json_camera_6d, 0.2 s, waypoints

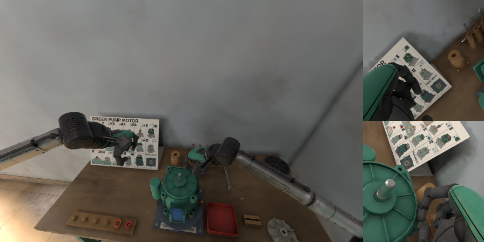R 55 205 550, 0 82 57, -62 -44 64, 0, tips 15 37 106, 26 55 108, 7 45 71, -10 41 63, -21 40 57. L -186 124 480, 1 82 57, -26 55 -79, 21, tips 17 -22 106, 17 -72 107, 7 -43 74, -10 -40 66, -21 -39 60. Base. Camera 692, 0 -82 -57
{"right": {"position": [0.055, 0.205, 0.550], "rotation": [-0.782, 0.354, -0.513, -0.623, -0.444, 0.644], "gripper": 0.000, "thumb": [0.015, 0.037, 0.106], "index": [0.026, 0.055, 0.108], "middle": [0.007, 0.045, 0.071], "ring": [-0.010, 0.041, 0.063], "little": [-0.021, 0.040, 0.057]}, "left": {"position": [-0.186, 0.124, 0.480], "rotation": [0.966, 0.140, -0.216, -0.257, 0.554, -0.792], "gripper": 0.021, "thumb": [0.017, -0.022, 0.106], "index": [0.017, -0.072, 0.107], "middle": [0.007, -0.043, 0.074], "ring": [-0.010, -0.040, 0.066], "little": [-0.021, -0.039, 0.060]}, "base": [0.000, 0.000, 0.000]}

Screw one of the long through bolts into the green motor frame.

{"right": {"position": [0.055, 0.207, 0.549], "rotation": [-0.780, 0.356, -0.515, -0.626, -0.440, 0.644], "gripper": 0.000, "thumb": [0.021, 0.040, 0.103], "index": [0.019, 0.052, 0.105], "middle": [0.007, 0.045, 0.071], "ring": [-0.010, 0.041, 0.062], "little": [-0.021, 0.040, 0.057]}, "left": {"position": [-0.186, 0.124, 0.480], "rotation": [0.966, 0.140, -0.216, -0.257, 0.555, -0.791], "gripper": 0.021, "thumb": [0.016, -0.022, 0.106], "index": [0.017, -0.072, 0.107], "middle": [0.007, -0.044, 0.073], "ring": [-0.010, -0.040, 0.065], "little": [-0.021, -0.040, 0.059]}, "base": [0.000, 0.000, 0.000]}
